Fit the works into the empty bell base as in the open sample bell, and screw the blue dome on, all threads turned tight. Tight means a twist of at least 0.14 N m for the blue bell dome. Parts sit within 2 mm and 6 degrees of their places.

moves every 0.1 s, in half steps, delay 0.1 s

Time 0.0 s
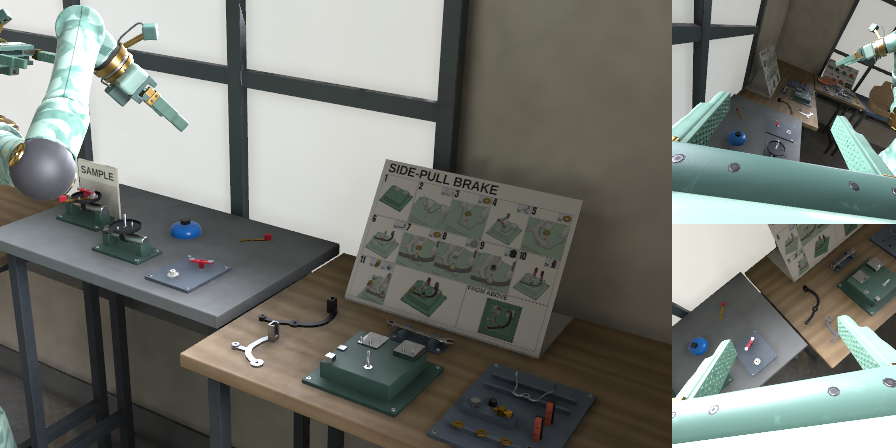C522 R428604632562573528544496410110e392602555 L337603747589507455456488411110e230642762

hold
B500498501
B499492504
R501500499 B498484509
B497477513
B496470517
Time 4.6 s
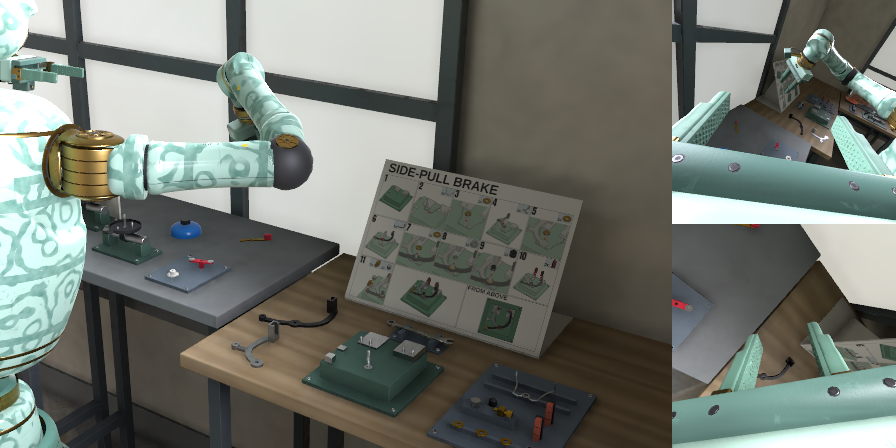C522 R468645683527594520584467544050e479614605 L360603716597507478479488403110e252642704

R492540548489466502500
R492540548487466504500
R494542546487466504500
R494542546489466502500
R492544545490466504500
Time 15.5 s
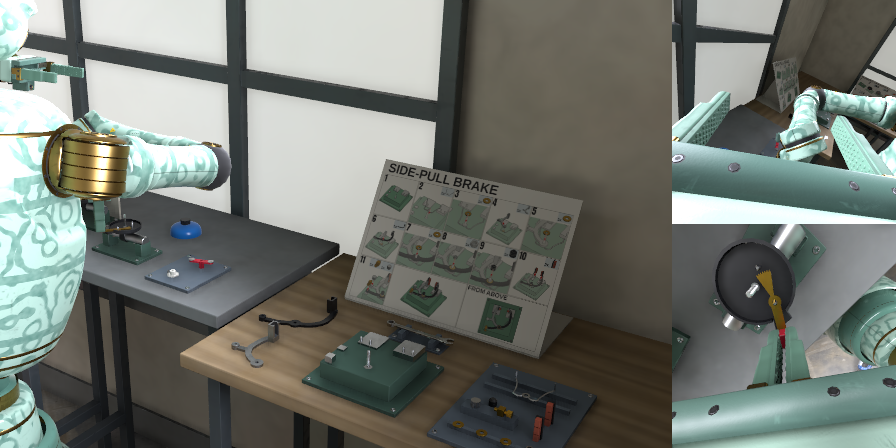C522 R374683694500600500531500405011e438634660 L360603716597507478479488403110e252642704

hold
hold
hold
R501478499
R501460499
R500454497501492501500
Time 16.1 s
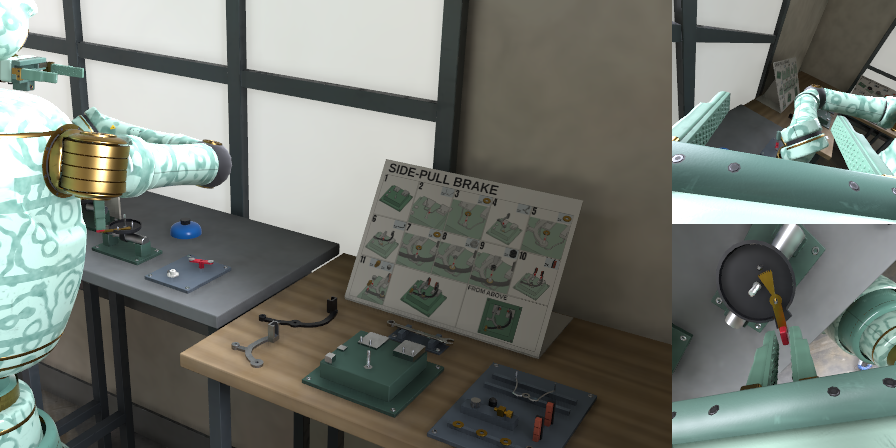C522 R374680694500600500531500405014e438633660 L360603716597507478479488403110e252642704

R504456496503484503500
R515466489503476503500
R522480485506468503532
R526490481507464505500
R529494481506464503500
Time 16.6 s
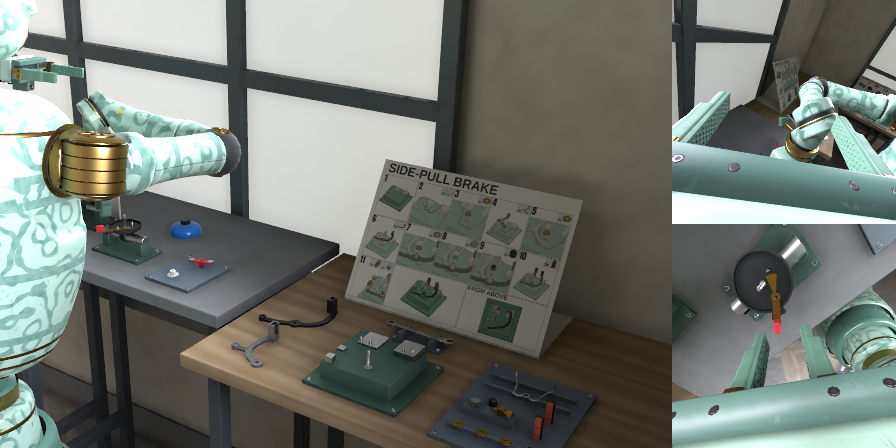C522 R378672691497600503551504414046e443627659 L360603716597507478479488403110e252642704

R529498481506464503500
R529500481506464503500
R528502480507464502500
R528502483508466503500
R528504483508466503500
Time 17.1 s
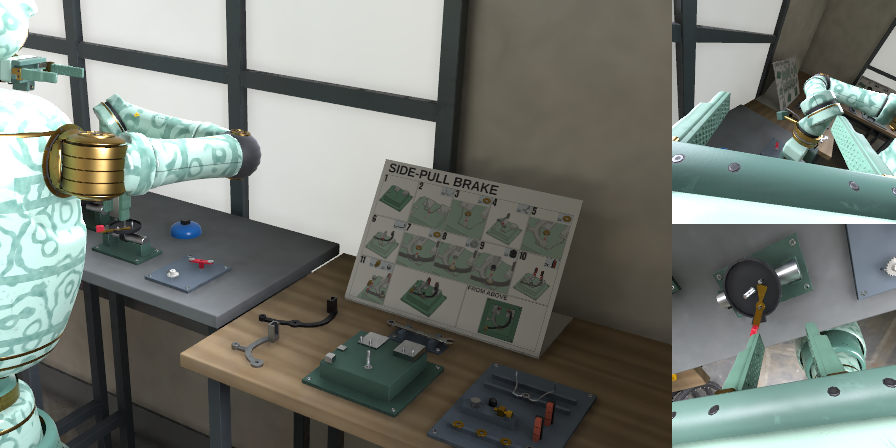C522 R386672686493599507577510437046e453625651 L360603716597507478479488403110e252642704

R528504480507464502500
R528506480508464500500
R529506481508466500500
R529506481508466500500
R529506481508466500500
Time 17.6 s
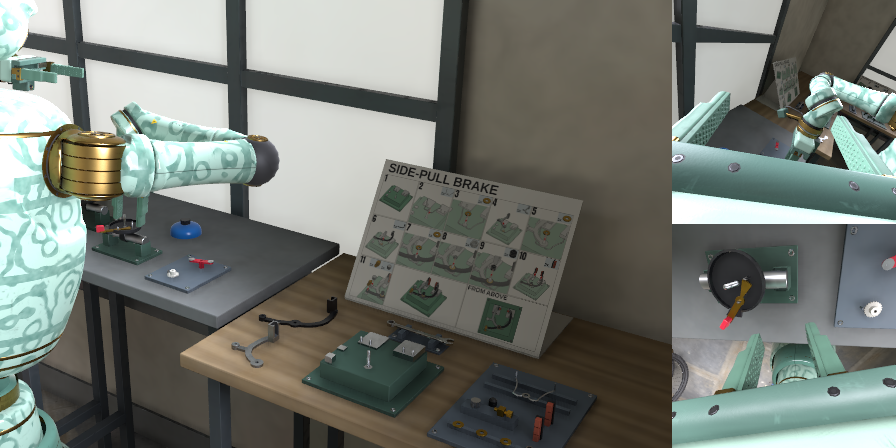C522 R393673681488599511593515466046e463625641 L360603716597507478479488403110e252642704

R528508483508466500500
R528508483510464499500
R526510481511464500500
R528510480511466500500
R529510481510466499500
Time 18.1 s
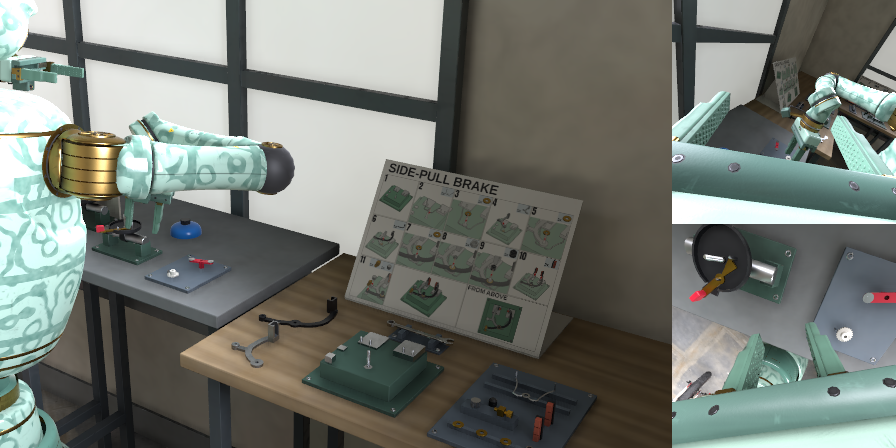C522 R401676677483597516599517501046e470624629 L360603716597507478479488403110e252642704

R528510483511466498500
R526512484511466498500
R526512481511466498500
R526512481511466498500
R526514484511466498500
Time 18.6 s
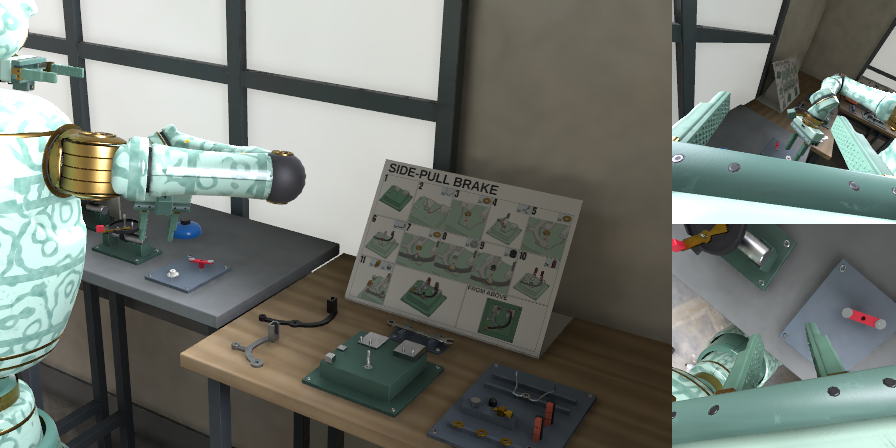C522 R408679672479596520593514534046e476624616 L360603716597507478479488403110e252642704

R526516484511466498500
R525518483513468496500
R523520484514468498500
R520520487513468496500
R516522491513472496500
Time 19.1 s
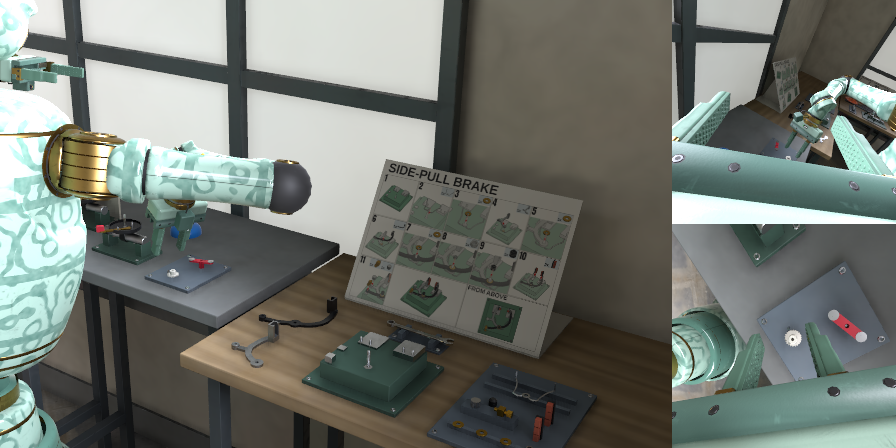C522 R415684668474594523577506563046e478624603 L360603716597507478479488403110e252642704

R510520493510476496500
R504512496506486497500
hold
hold
hold
R499514499500488500476
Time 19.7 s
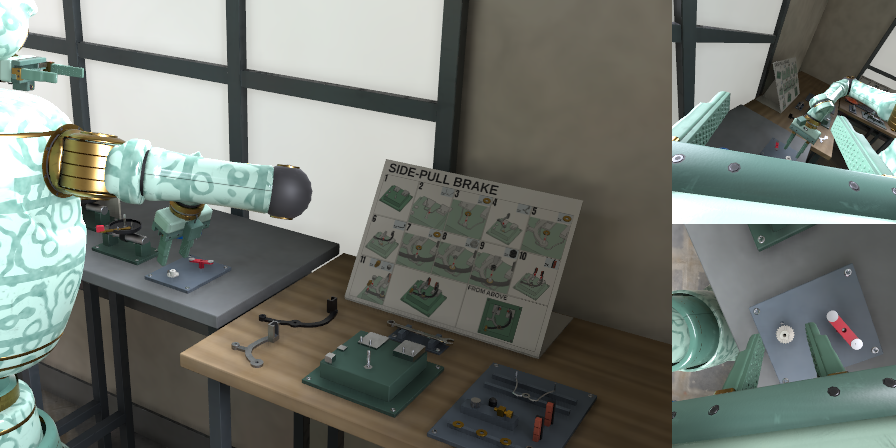C522 R417688667473593525568500574046e479624598 L360603716597507478479488403110e252642704

R496530498500476500500
R497532497500480500500
R499526499500490500500
R499514499
hold
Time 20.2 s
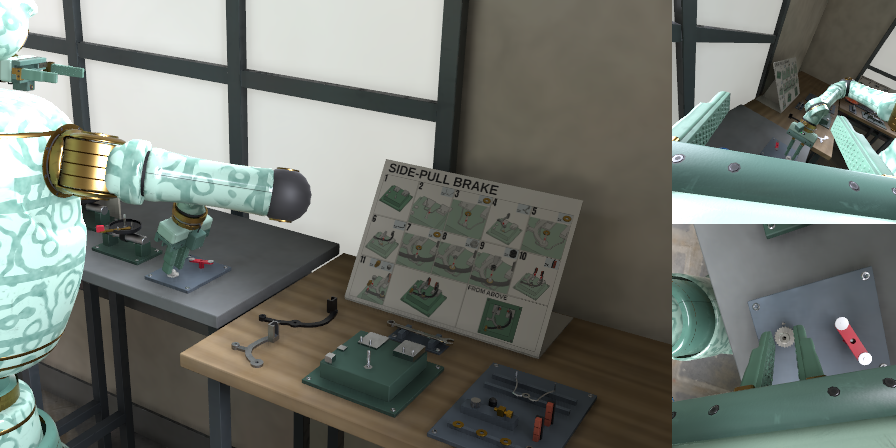C522 R416694666469593521557500582022e478627600 L360603716597507478479488403110e252642704

hold
R501500499500500500478
hold
hold
hold
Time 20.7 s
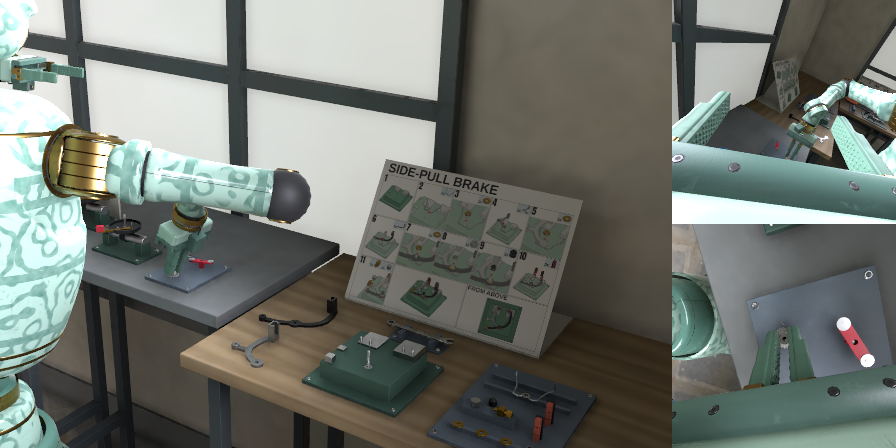C522 R416695666469593521557500582010e478627600 L360603716597507478479488403110e252642704

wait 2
R499478499
R497456503
R484444518500496500500
R470440536499492501500
R455444558499490501500e490484580
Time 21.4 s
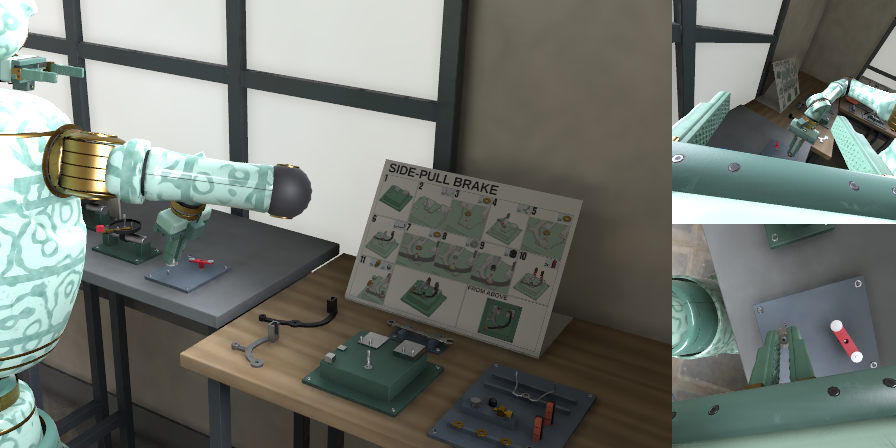C522 R415687668469593521556500583011e478624602 L360603715597507478479488403110e252642704

R443452571500490500500e479484601
R436458578501490501500e467486609
R436464581501490501500e460490604
R437470579501490501500
R440478574503492500500
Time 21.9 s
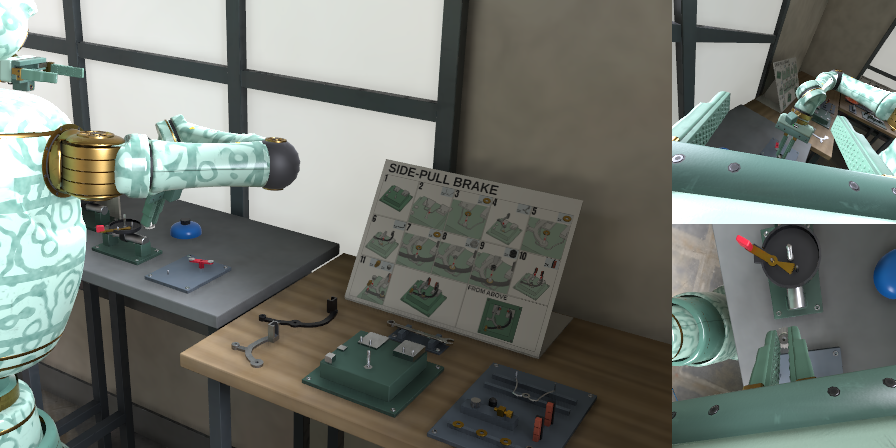C522 R399674689467593517547501588011e469620633 L360603716597507478479488403110e252642704

R454490556503494500500
R470500536
R487504518501498501500
R497502506
hold
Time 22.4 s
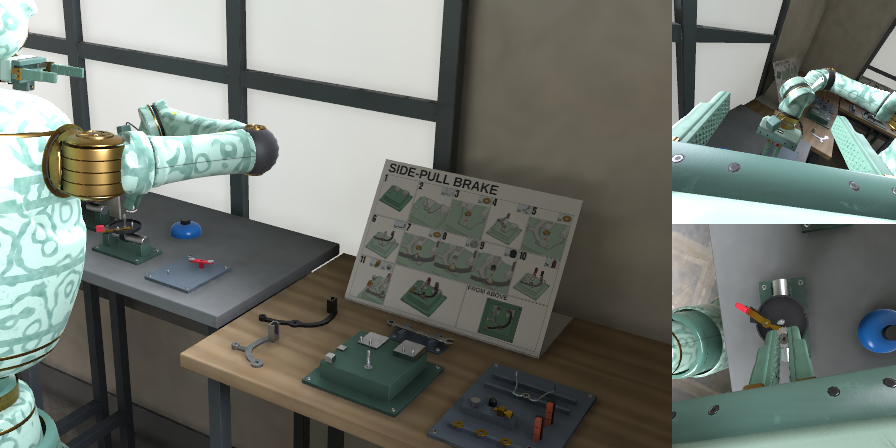C522 R390672700466593516543500590010e462620643 L360603716597507478479488403110e252642704

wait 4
R500500497
hold
hold
hold
R501502499
R500506497
R499514499
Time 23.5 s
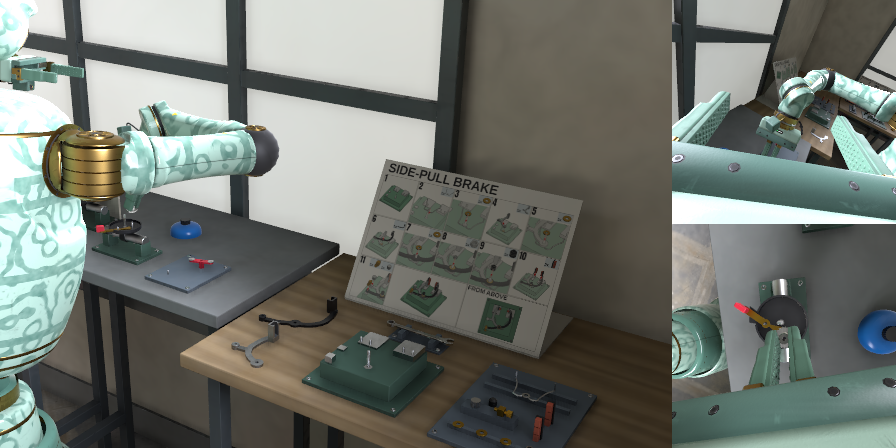C522 R390673700466593516543500590011e463620642 L360603716597507478479488403110e252642704

R499520499
R500520500
R500516500
R499512499
R500510497
